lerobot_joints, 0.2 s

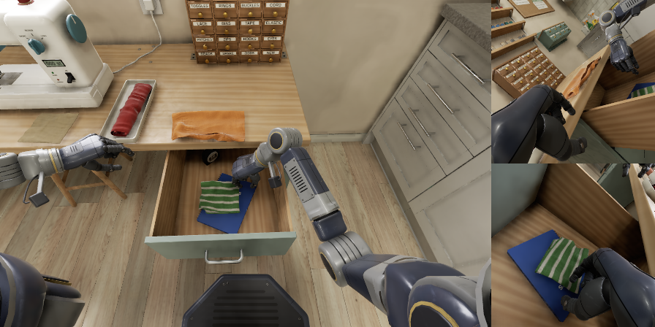R joints 0 28 -23 77 40 -87 -62, 458 -1 109, 0 -8 -100, 3 100 -8, 13, tips 15 27 124, 15 67 125, 7 43 74, -10 40 66, -22 39 60. L joints 81 92 -128 78 10 54 56, 468 352 238, 35 -40 -85, -47 71 -52, 26, tips 15 -19 124, 15 -75 125, 7 -44 74, -10 -40 66, -21 -39 59. Torso joints 427. Base. Head 0 55. Camera 105 2 744, 57 0 -82, 0 -100 0
{"right_j1.pos": 0.0, "right_j2.pos": 27.8, "right_j3.pos": -23.4, "right_j4.pos": 77.0, "right_j5.pos": 40.1, "right_j6.pos": -87.3, "right_j7.pos": -62.2, "right_grip.pos": 14, "right_thumb_x.pos": 15.1, "right_thumb_y.pos": 27.1, "right_thumb_z.pos": 124.2, "right_index_x.pos": 15.1, "right_index_y.pos": 66.9, "right_index_z.pos": 125.1, "right_middle_x.pos": 6.5, "right_middle_y.pos": 43.3, "right_middle_z.pos": 74.1, "right_ring_x.pos": -9.8, "right_ring_y.pos": 40.3, "right_ring_z.pos": 66.3, "right_little_x.pos": -21.7, "right_little_y.pos": 38.7, "right_little_z.pos": 59.7, "left_j1.pos": 80.8, "left_j2.pos": 92.1, "left_j3.pos": -127.8, "left_j4.pos": 77.5, "left_j5.pos": 10.1, "left_j6.pos": 54.5, "left_j7.pos": 56.1, "left_grip.pos": 27, "left_thumb_x.pos": 14.9, "left_thumb_y.pos": -18.7, "left_thumb_z.pos": 124.3, "left_index_x.pos": 15.1, "left_index_y.pos": -75.0, "left_index_z.pos": 125.4, "left_middle_x.pos": 6.5, "left_middle_y.pos": -43.6, "left_middle_z.pos": 74.2, "left_ring_x.pos": -9.7, "left_ring_y.pos": -40.0, "left_ring_z.pos": 65.9, "left_little_x.pos": -21.1, "left_little_y.pos": -38.9, "left_little_z.pos": 59.1, "t1.pos": 426.8, "forward.pos": 0.0, "left.pos": 0.0, "turn_left.pos": 0.0, "pan.pos": 0.0, "tilt.pos": 55.1}

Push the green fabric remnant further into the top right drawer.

{"right_j1.pos": 0.0, "right_j2.pos": 27.8, "right_j3.pos": -23.4, "right_j4.pos": 77.0, "right_j5.pos": 40.1, "right_j6.pos": -87.3, "right_j7.pos": -62.2, "right_grip.pos": 14, "right_thumb_x.pos": 15.2, "right_thumb_y.pos": 26.6, "right_thumb_z.pos": 124.4, "right_index_x.pos": 15.1, "right_index_y.pos": 67.2, "right_index_z.pos": 125.3, "right_middle_x.pos": 6.5, "right_middle_y.pos": 43.4, "right_middle_z.pos": 74.3, "right_ring_x.pos": -9.8, "right_ring_y.pos": 40.2, "right_ring_z.pos": 65.5, "right_little_x.pos": -21.0, "right_little_y.pos": 38.7, "right_little_z.pos": 58.9, "left_j1.pos": 76.1, "left_j2.pos": 96.4, "left_j3.pos": -129.1, "left_j4.pos": 77.5, "left_j5.pos": 8.1, "left_j6.pos": 54.5, "left_j7.pos": 59.4, "left_grip.pos": 28, "left_thumb_x.pos": 15.0, "left_thumb_y.pos": -18.1, "left_thumb_z.pos": 124.3, "left_index_x.pos": 15.1, "left_index_y.pos": -76.0, "left_index_z.pos": 125.4, "left_middle_x.pos": 6.5, "left_middle_y.pos": -43.6, "left_middle_z.pos": 73.4, "left_ring_x.pos": -9.8, "left_ring_y.pos": -39.9, "left_ring_z.pos": 65.9, "left_little_x.pos": -21.6, "left_little_y.pos": -39.1, "left_little_z.pos": 58.3, "t1.pos": 426.9, "forward.pos": 0.0, "left.pos": 0.0, "turn_left.pos": 0.0, "pan.pos": 0.1, "tilt.pos": 55.0}
